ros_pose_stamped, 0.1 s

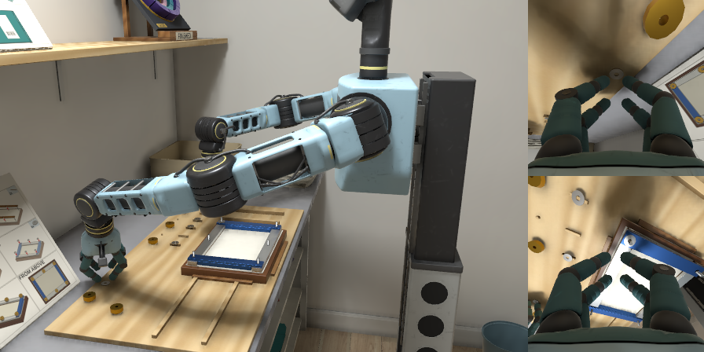R 461 -87 923, -2 5 -100, -91 -42 0, 11, tips 19 -14 131, 19 13 130, -19 13 131, -19 -13 131. L 640 197 859, 19 -32 -93, 86 50 0, 16, tips 19 16 131, 19 -16 131, -19 -16 131, -19 16 131. Base. Camera 56 1143 1403, 20 -94 -29, -98 -21 0
right_pose: {position: {x: 0.4608, y: -0.0868, z: 0.9229}, orientation: {x: -0.841, y: 0.540, z: 0.021, w: 0.016}}
right_gripper: {position: 0.0112}
right_thumb: {thumb_x: 0.0186, thumb_y: -0.0140, thumb_z: 0.1305}
right_index: {index_x: 0.0186, index_y: 0.0134, index_z: 0.1304}
right_middle: {middle_x: -0.0186, middle_y: 0.0135, middle_z: 0.1305}
right_ring: {ring_x: -0.0186, ring_y: -0.0132, ring_z: 0.1306}
left_pose: {position: {x: 0.6397, y: 0.1971, z: 0.8590}, orientation: {x: 0.490, y: 0.851, z: -0.095, w: 0.165}}
left_gripper: {position: 0.0157}
left_thumb: {thumb_x: 0.0186, thumb_y: 0.0161, thumb_z: 0.1310}
left_index: {index_x: 0.0186, index_y: -0.0158, index_z: 0.1309}
left_middle: {middle_x: -0.0186, middle_y: -0.0157, middle_z: 0.1311}
left_ring: {ring_x: -0.0186, ring_y: 0.0164, ring_z: 0.1313}
base: {forward: 0.0000, left: 0.0000, turn_left: 0.000}

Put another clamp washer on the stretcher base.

right_pose: {position: {x: 0.5115, y: -0.0387, z: 0.9273}, orientation: {x: -0.770, y: 0.638, z: 0.019, w: 0.018}}
right_gripper: {position: 0.0094}
right_thumb: {thumb_x: 0.0186, thumb_y: -0.0125, thumb_z: 0.1305}
right_index: {index_x: 0.0186, index_y: 0.0119, index_z: 0.1304}
right_middle: {middle_x: -0.0186, middle_y: 0.0120, middle_z: 0.1305}
right_ring: {ring_x: -0.0186, ring_y: -0.0110, ring_z: 0.1305}
left_pose: {position: {x: 0.6401, y: 0.1978, z: 0.8528}, orientation: {x: 0.490, y: 0.851, z: -0.095, w: 0.165}}
left_gripper: {position: 0.0074}
left_thumb: {thumb_x: 0.0186, thumb_y: 0.0110, thumb_z: 0.1310}
left_index: {index_x: 0.0186, index_y: -0.0118, index_z: 0.1309}
left_middle: {middle_x: -0.0186, middle_y: -0.0107, middle_z: 0.1311}
left_ring: {ring_x: -0.0186, ring_y: 0.0104, ring_z: 0.1313}
base: {forward: 0.0000, left: -0.0001, turn_left: 0.000}
